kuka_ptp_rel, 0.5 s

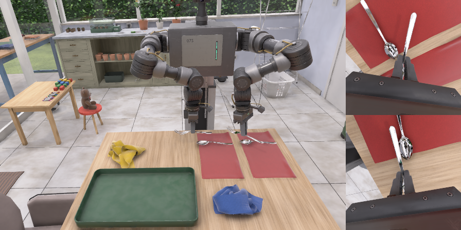R joints 90 4 -112 115 -69 -9 108, 384 -53 80, 0 0 -100, 100 2 0, 6. L joints 94 21 -118 122 -72 -14 61, 423 197 88, 9 11 -99, 78 -62 0, 6. Torso joints 735. Base. Camera 1459 -66 756, -88 -7 -48, -6 100 -4

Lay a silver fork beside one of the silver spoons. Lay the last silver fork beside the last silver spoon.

R: PTP_REL {A1 -0.77, A2 -5.64, A3 1.28, A4 -6.83, A5 -0.61, A6 2.08, A7 -0.61}
R: GRIP(5.0)
L: PTP_REL {A1 -0.84, A2 5.20, A3 -0.64, A4 1.75, A5 -0.83, A6 -0.08, A7 13.63}
L: GRIP(4.9)
